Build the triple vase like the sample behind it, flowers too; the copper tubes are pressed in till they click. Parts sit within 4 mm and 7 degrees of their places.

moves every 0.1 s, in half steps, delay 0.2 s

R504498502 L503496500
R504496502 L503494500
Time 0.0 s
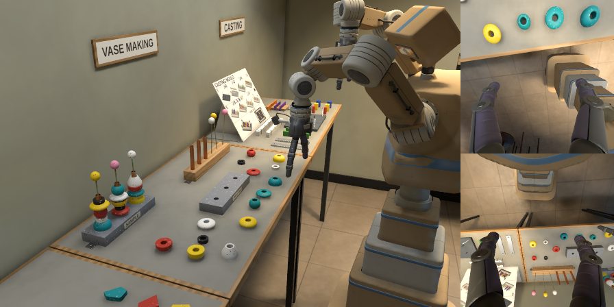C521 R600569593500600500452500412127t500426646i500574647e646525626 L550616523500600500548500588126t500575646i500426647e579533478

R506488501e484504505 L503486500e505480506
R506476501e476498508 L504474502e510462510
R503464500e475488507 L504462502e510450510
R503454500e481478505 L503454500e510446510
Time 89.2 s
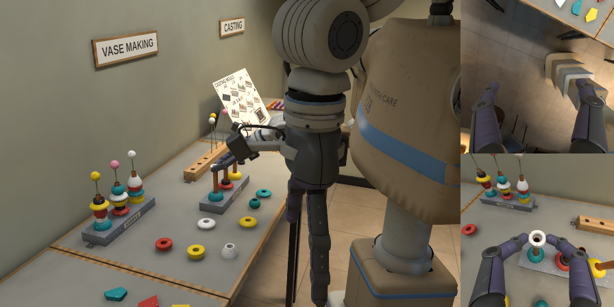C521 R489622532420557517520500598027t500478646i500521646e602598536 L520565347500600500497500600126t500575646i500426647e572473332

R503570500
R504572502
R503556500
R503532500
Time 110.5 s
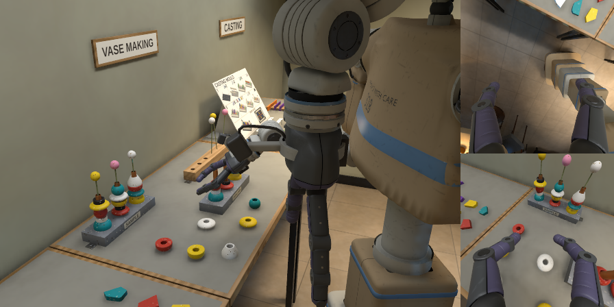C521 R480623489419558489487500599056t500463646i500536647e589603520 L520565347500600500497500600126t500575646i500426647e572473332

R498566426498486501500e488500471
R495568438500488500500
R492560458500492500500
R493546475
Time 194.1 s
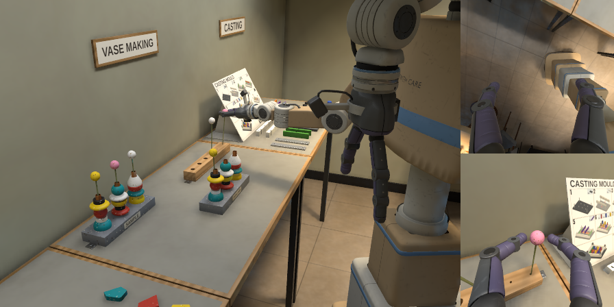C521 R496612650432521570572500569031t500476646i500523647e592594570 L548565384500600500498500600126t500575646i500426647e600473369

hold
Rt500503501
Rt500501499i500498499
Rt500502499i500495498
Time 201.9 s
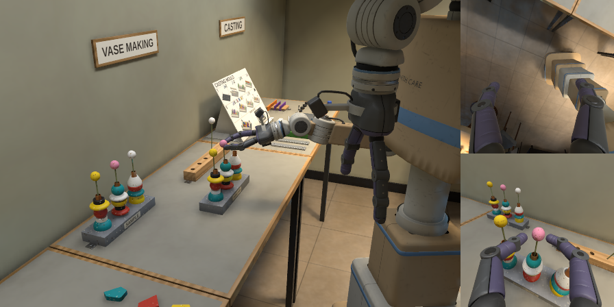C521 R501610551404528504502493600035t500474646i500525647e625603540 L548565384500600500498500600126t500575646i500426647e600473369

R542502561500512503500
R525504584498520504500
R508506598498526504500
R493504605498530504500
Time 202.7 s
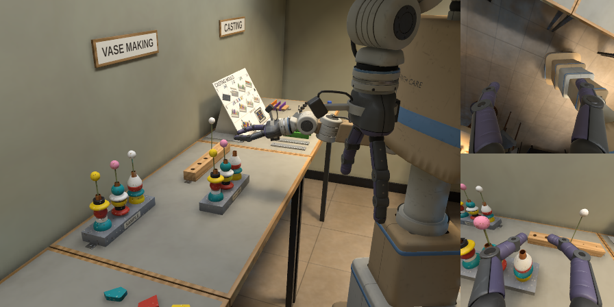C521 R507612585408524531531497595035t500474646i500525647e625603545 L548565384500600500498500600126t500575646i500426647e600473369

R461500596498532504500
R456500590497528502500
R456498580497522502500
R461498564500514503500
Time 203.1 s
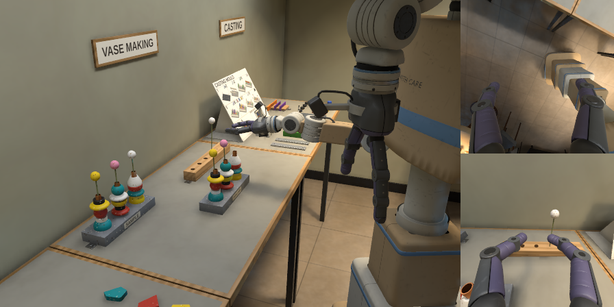C521 R499612605416521549550499586035t500474646i500525647e610603547 L548565384500600500498500600126t500575646i500426647e600473369

R470496543
R481496528500502500500
R486496518
R489498509
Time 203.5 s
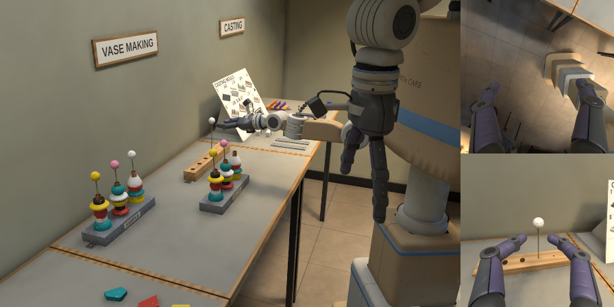C521 R493612615419520555556500583035t500474646i500525647e600601552 L548565384500600500498500600126t500575646i500426647e600473369

R494498505
hold
R501496502
hold
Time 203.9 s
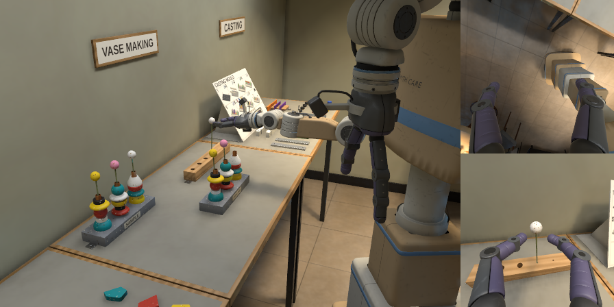C521 R490612617419520555556500583035t500474646i500525647e598600553 L548565384500600500498500600126t500575646i500426647e600473369

hold
hold
hold
R502498499
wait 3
R486496508
R471496515
R469496519
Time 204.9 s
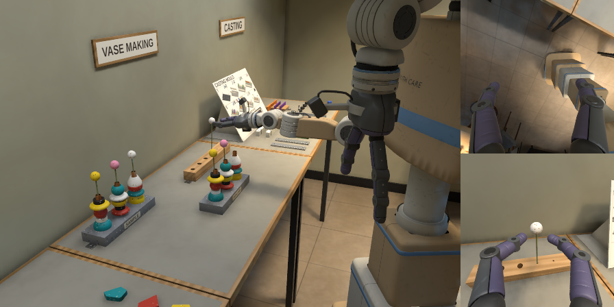C521 R490612617419520555556500583035t500474646i500525647e597600554 L548565384500600500498500600126t500575646i500426647e600473369

R478496514
R492496509
hold
hold
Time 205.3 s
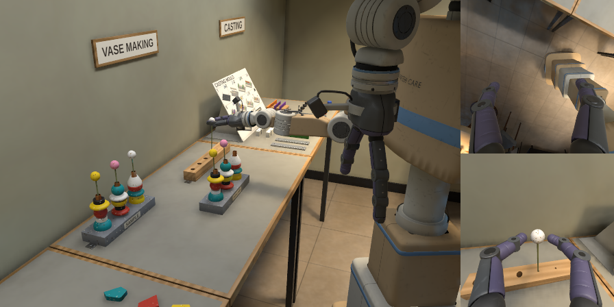C521 R484612620419520555556500583035t500474646i500525647e592598556 L548565384500600500498500600126t500575646i500426647e600473369

hold
Rt500506500i500494500
Rt500502500i500498500
Rt500504499i500494499
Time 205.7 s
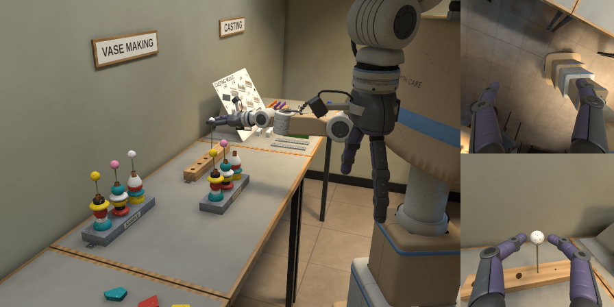C521 R484612620419520555556500583033t500475646i500524647e592598557 L548565384500600500498500600126t500575646i500426647e600473369

Rt500505500i500495500
Rt500505500
Ri500496500
Rt500501499i500496499
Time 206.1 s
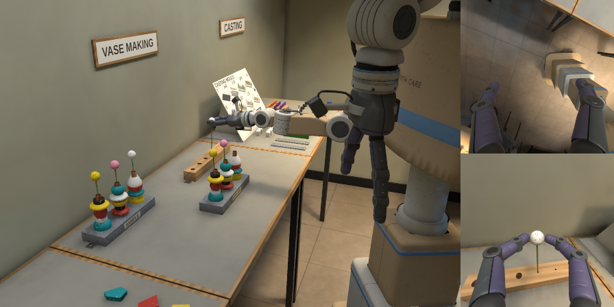C521 R484612620419520555556500583023t500480646i500520647e592598557 L548565384500600500498500600126t500575646i500426647e600473369

Rt500502499i500494498
Rt500505499i500492498
Rt500505499i500493498
Ri500494498
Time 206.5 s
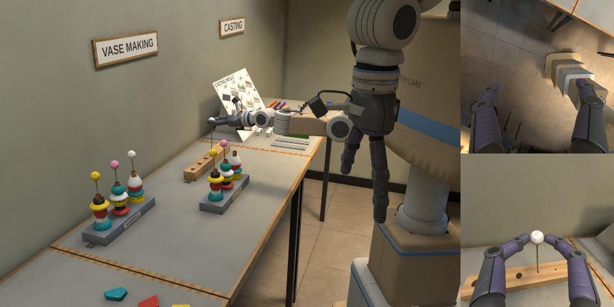C521 R484612620419520555556500583021t500481646i500518646e592598557 L548565384500600500498500600126t500575646i500426647e600473369

hold
hold
R494492512491500495500
R489482521481500489500
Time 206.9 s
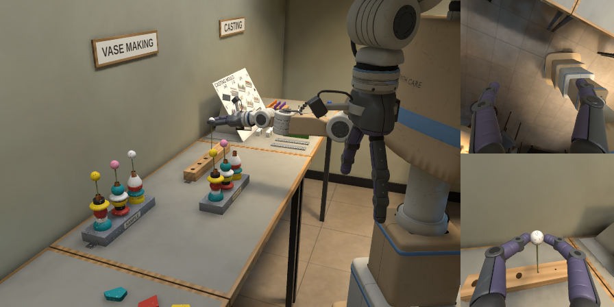C521 R484612620419520555556500583020t500481646i500517646e592598557 L548565384500600500498500600126t500575646i500426647e600473369

R491462517485500491500e478486520
R499440506
R509424488500498500500
R518414471500494500500
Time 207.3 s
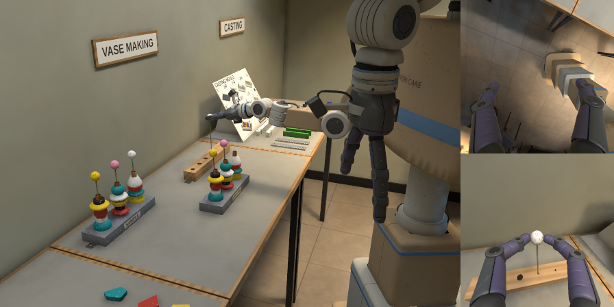C521 R482606623420529553556504583019t500482646i500517646e589596560 L548565384500600500498500600126t500575646i500426647e600473369

R526416449500488500500
R532420434500484500500
R538428425500480500500
R540436421500478500500e526512485
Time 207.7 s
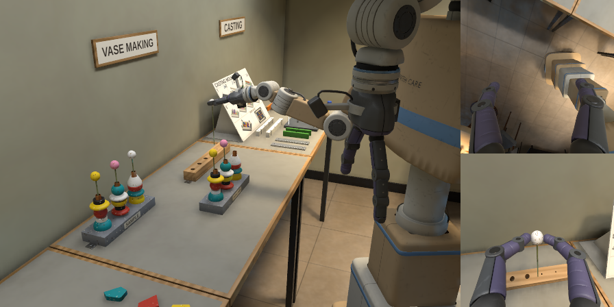C521 R488587612416530545548504587019t500482646i500517646e591597556 L548565384500600500498500600126t500575646i500426647e600473369

R540442415501476502500e525512483
R541448410501474502500e519510475
R543454408498476501500e514506469
R543462406498476501500
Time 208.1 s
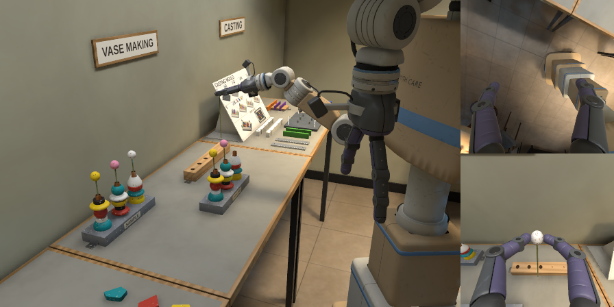C521 R496576594409529531533504594019t500482646i500517646e596600552 L548565384500600500498500600126t500575646i500426647e600473369

R542478407500480500500
R538494412500482500500
R530508431500488500500
R520520451500492500500e534504446
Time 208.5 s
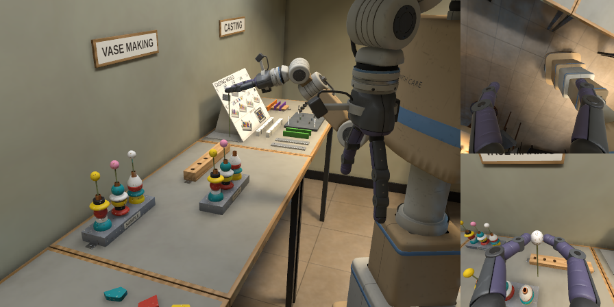C521 R503572577406529520523504597019t500482646i500517646e600601545 L548565384500600500498500600126t500575646i500426647e600473369

R510522474e530504464
R506518488e523502487
R503514498e516502498
R502510503e512502506
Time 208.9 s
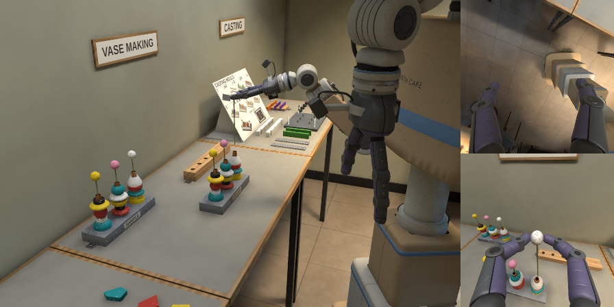C521 R505576570406529517519504598019t500482646i500517646e607602537 L548565384500600500498500600126t500575646i500426647e600473369

R502504503
hold
hold
hold
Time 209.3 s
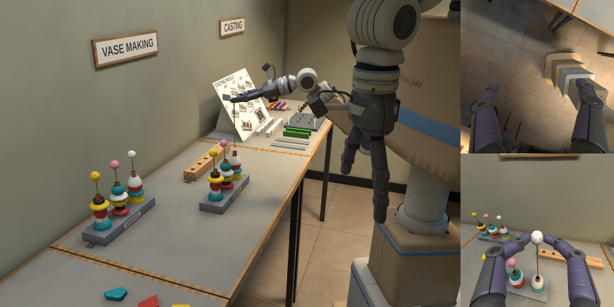C521 R505578570406529517519504598019t500482646i500517646e609602538 L548565384500600500498500600126t500575646i500426647e600473369

hold
hold
R504498505
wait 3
R496506505496500498500
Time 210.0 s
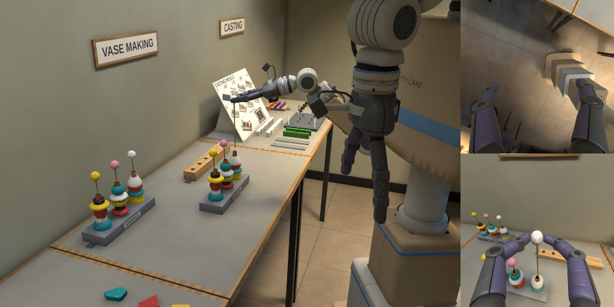C521 R505578570406529517519504598019t500482646i500517646e609602538 L548565384500600500498500600126t500575646i500426647e600473369

R492514506495500496500
R494520505496500495500
R500524503
R503540500
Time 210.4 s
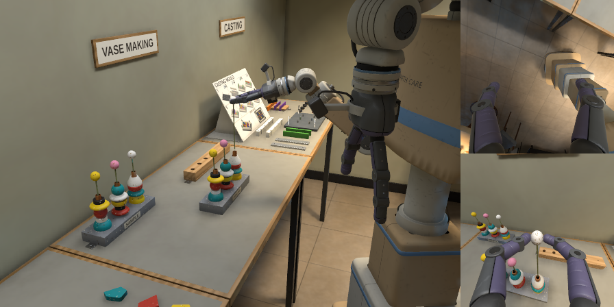C521 R504580571406531517519506598019t500482646i500517646e608602540 L548565384500600500498500600126t500575646i500426647e600473369

R504556502e541506504
R504572502e547506509
R505582504
R506580501
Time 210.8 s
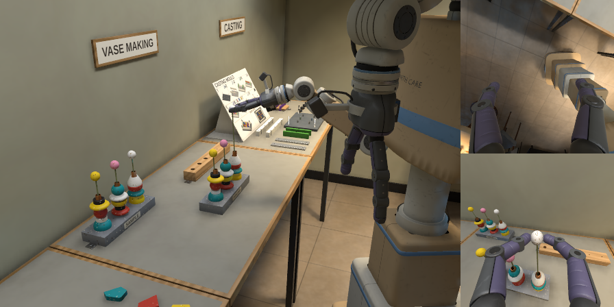C521 R504590571407532517519506598019t500482646i500517646e616603540 L548565384500600500498500600126t500575646i500426647e600473369

R506572501t500505498i500496499
R503552500
R503534500
hold
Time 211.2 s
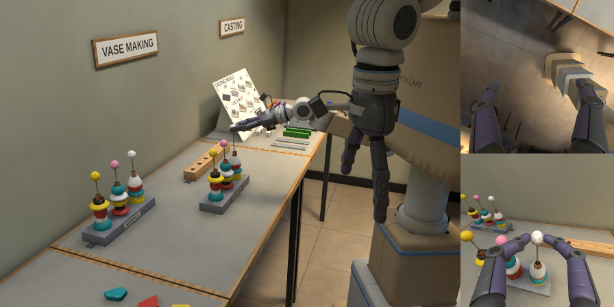C521 R504606570407532517519506598019t500482646i500517646e621603538 L548565384500600500498500600126t500575646i500426647e600473369

R504502502
hold
R501498502
Rt500502499i500496499
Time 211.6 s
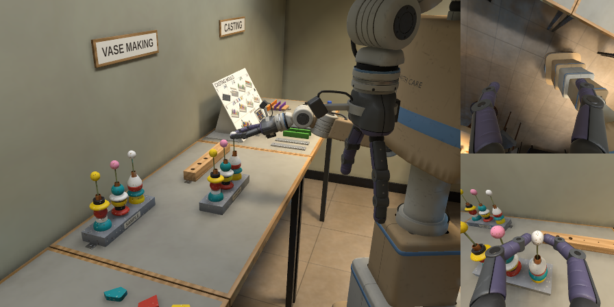C521 R504609570407532517519506598019t500483645i500518646e622603538 L548565384500600500498500600126t500575646i500426647e600473369

R501498502t500501500i500499500
R501500502t500499500i500501500
R504500502t500497500i500503500
R508498501t500495500i500505500
R517498499t500483500i500517500
R526498498t500477500i500523500
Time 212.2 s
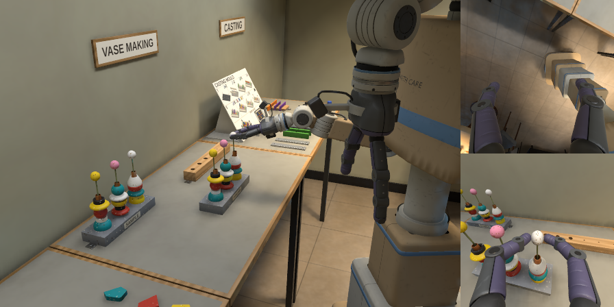C521 R505610570407532517519506598023t500481646i500519647e622603538 L548565384500600500498500600126t500575646i500426647e600473369

R541494494e543498510
R553486487e557494511
R554466475t500496500e555492503
R551446465e547490492
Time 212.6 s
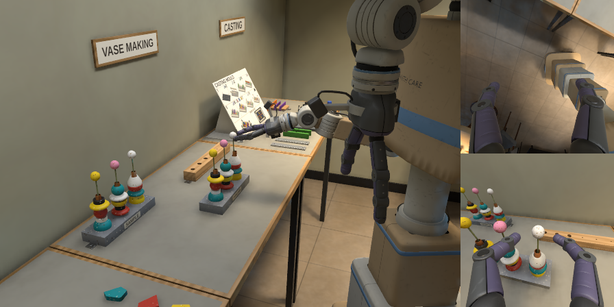C521 R512608569407532517519506598067t500458646i500541647e631602539 L548565384500600500498500600126t500575646i500426647e600473369

R538444468e531492491
R523456474e518496496
R511478489e506500501
Re501500502
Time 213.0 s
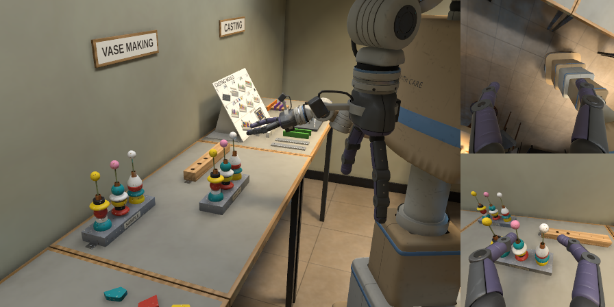C521 R520600563407532517519506598070t500457646i500543647e638601537 L548565384500600500498500600126t500575646i500426647e600473369

R501498502
hold
hold
hold
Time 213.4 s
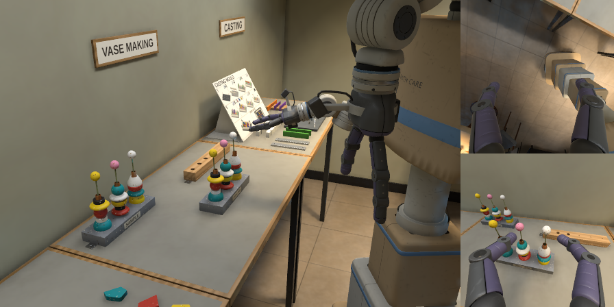C521 R521598561407532517519506598070t500456646i500543647e638601537 L548565384500600500498500600126t500575646i500426647e600473369

hold
hold
hold
hold
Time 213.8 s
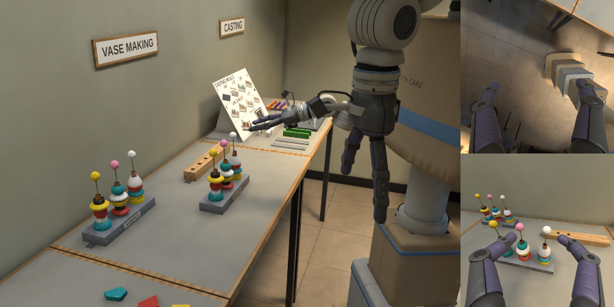C521 R520598561407532517519506598070t500456646i500543647e638601537 L548565384500600500498500600126t500575646i500426647e600473369

hold
hold
hold
hold
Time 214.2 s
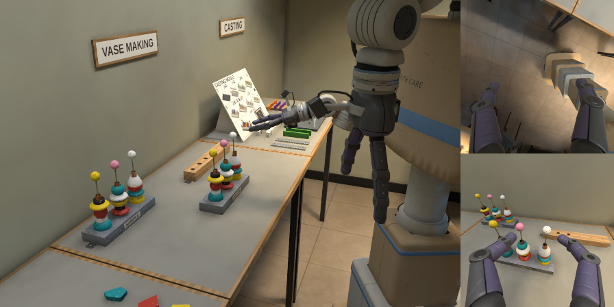C521 R520598561407532517519506598070t500456646i500543647e638601537 L548565384500600500498500600126t500575646i500426647e600473369

done
